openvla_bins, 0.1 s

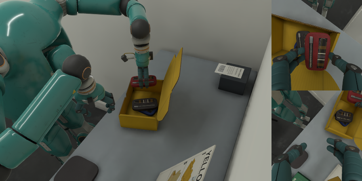R -127 67 802, 10 53 84, 96 -29 7, 53, tips 0 -36 146, 12 35 147, -12 35 147. L 35 -48 1008, 8 74 66, 0 -67 75, 60, tips 0 39 145, 12 -38 147, -12 -38 147. Base. Camera 759, -8 -74 -67

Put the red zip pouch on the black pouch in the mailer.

128 128 128 128 128 128 108 128 128 128 128 128 128 128 128 128 125 142 118 128 134 132 92 128 128 128 128 128 128 128 128 128 128 128 128
